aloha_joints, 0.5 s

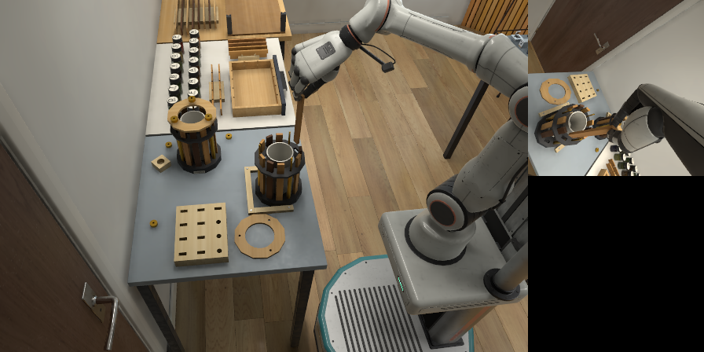R joints 61 -13 111 24 74 -126, 407 -338 1215, 21 -32 -92, 92 39 8, 0, tips 21 53 176, 23 78 178, 9 64 89, -14 61 80, -31 59 72. Torso joints 528. Base. Camera 618 544 1950, -8 -63 -77, -99 12 0
[1.072, -0.224, 1.930, 0.413, 1.294, -2.196, 0.00, 0.021, 0.053, 0.176, 0.023, 0.078, 0.178, 0.009, 0.064, 0.089, -0.014, 0.061, 0.080, -0.031, 0.059, 0.072, 0.528, 0.000, 0.000, 0.000]

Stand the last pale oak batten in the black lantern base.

[1.069, -0.218, 1.971, 0.428, 1.250, -2.208, 0.00, 0.023, 0.064, 0.173, 0.025, 0.068, 0.174, 0.009, 0.064, 0.089, -0.015, 0.061, 0.080, -0.030, 0.059, 0.073, 0.528, 0.000, 0.000, 0.000]
